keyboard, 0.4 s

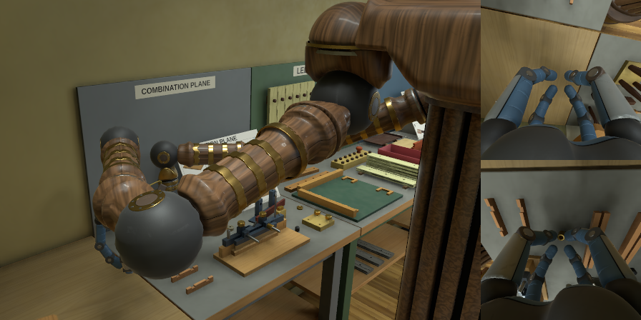R -188 678 1139, 9 99 -9, 4 9 100, 28, tips 0 -24 179, 23 0 178, 0 24 179, -24 0 178. L -250 558 865, 0 100 0, 99 0 13, 28, tips 0 23 179, 24 0 178, 0 -24 179, -24 0 179. Base. Camera 728, 0 33 94, 100 -1 0

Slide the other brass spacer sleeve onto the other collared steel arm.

R> d1 f25 x1
